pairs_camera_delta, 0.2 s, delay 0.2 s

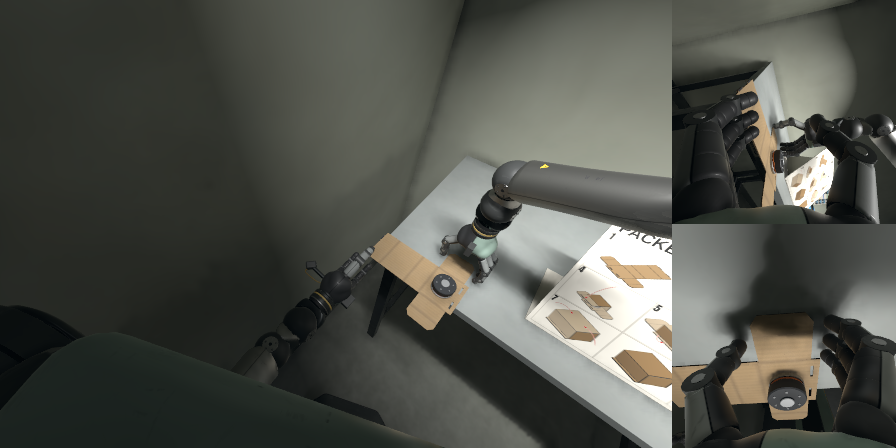R 351 108 761, 0 63 77, 74 52 -43, 90, tips 0 -54 144, 23 52 146, 0 53 146, -23 52 147. L 75 89 717, 67 -59 46, 19 -46 -87, 60, tips 0 40 145, 23 -38 147, 0 -38 147, -23 -38 147. Base. Camera 686, 0 -63 -78

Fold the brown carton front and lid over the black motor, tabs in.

R: position x=+1 y=+0 z=+2 rotation rx=+0.5 ry=+0.1 rz=+0.4 thumb thumb_x=+0 thumb_y=+0 thumb_z=+0 index index_x=+0 index_y=+0 index_z=+0 middle middle_x=+0 middle_y=+0 middle_z=+0 ring ring_x=+0 ring_y=+0 ring_z=+0 | L: position x=+0 y=+0 z=+0 grip=-1 thumb thumb_x=+0 thumb_y=-1 thumb_z=+0 index index_x=+0 index_y=+0 index_z=-1 middle middle_x=+0 middle_y=+0 middle_z=-1 ring ring_x=+0 ring_y=+0 ring_z=-1 | base forward=+0 left=+0 turn_left=+0.0
